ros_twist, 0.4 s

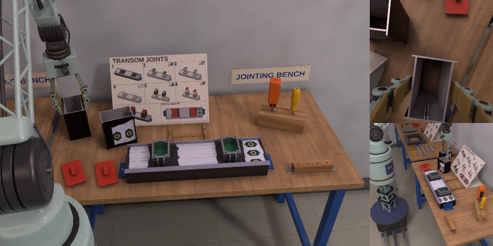R 516 574 130, 0 0 -100, -85 52 0, 89. Base. Camera -130 -600 993, 60 52 -61, 64 -77 -3

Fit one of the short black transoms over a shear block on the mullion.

twist: {linear: {x: 0.001, y: 0.000, z: -0.006}, angular: {x: 0.00, y: 0.00, z: 0.00}}
gripper: {position: 0.089}
cmd_vel: {linear: {x: 0.000, y: 0.000}, angular: {z: 0.000}}
